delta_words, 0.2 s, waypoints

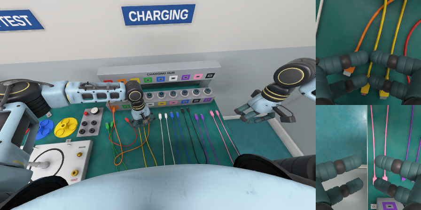R 380 412 186, 2 98 -20, -99 0 -10, 14, tips 19 -15 109, 19 15 109, -19 15 109, -19 -15 109. L -72 535 220, 11 97 -22, -90 0 -43, 1, tips 19 9 108, 19 -8 107, -19 -8 107, -19 8 107. Base. Head -6 57. Camera 1331, 0 84 54, 100 0 0

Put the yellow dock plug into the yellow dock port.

R right 0 open 1t500500500i500500500m500500500r500500500 L down 15 away 4 ccw 2 open 2t500501502i500498503m500497503r500503503 B500500500
